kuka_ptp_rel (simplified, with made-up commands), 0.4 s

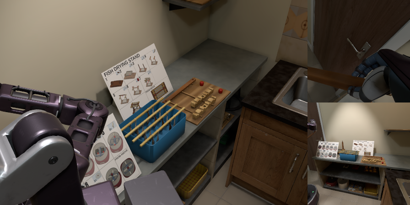R joints -63 55 84 114 79 -78 26, 263 -516 425, 3 22 -98, 83 -55 -9, 15, tips 13 24 104, 19 52 106, 6 51 105, -9 36 47, -18 35 43. Torso joints 875. Base. Camera 34 264 1079, -31 -74 -60, -93 38 1

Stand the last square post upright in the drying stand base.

PTP_REL {A1 -2.98, A2 0.01, A3 -2.57, A4 -2.69, A5 -10.48, A6 0.59, A7 -1.34}
GRIP(0.1)
